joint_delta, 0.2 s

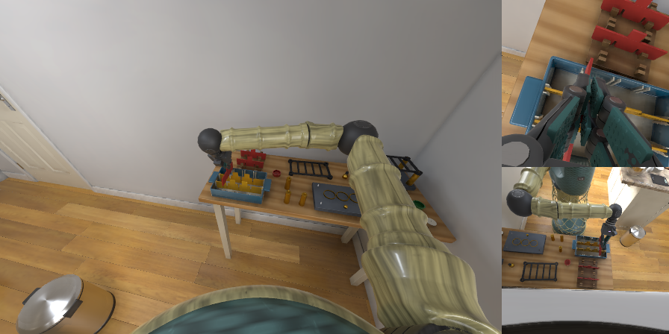R joints 93 26 86 110 61 95 102, 759 8 142, 49 -19 -85, -34 -94 1, 3. Torso joints 588. Camera 134 -13 645, 75 -11 -65, -15 -99 0

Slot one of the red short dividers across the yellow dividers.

R493500493500491493504497
